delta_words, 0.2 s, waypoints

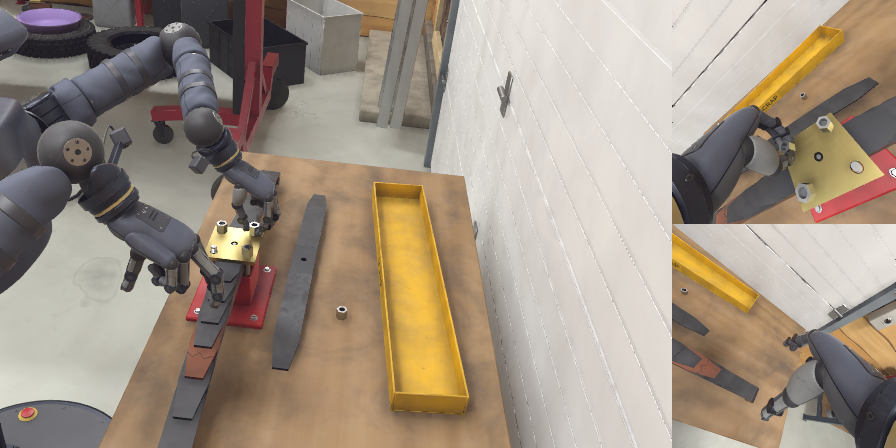R -169 571 716, 0 100 0, 100 0 -10, 96, tips 15 -12 123, 23 106 124, 6 106 125, -10 40 66, -21 39 60. L -101 743 1147, 0 100 -1, -99 0 11, 12, tips 14 -32 124, 24 -59 126, 7 -60 125, -10 -41 57, -21 -41 52. Base. Camera 892, 5 53 85, 100 -8 0

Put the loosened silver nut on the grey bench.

R near 1t500500500i500500500m500500500r500500500l501500500 L up 1 near 1 ccw 29 close 12t502482493i498510496m499511495r499499499l500500500 B500500500
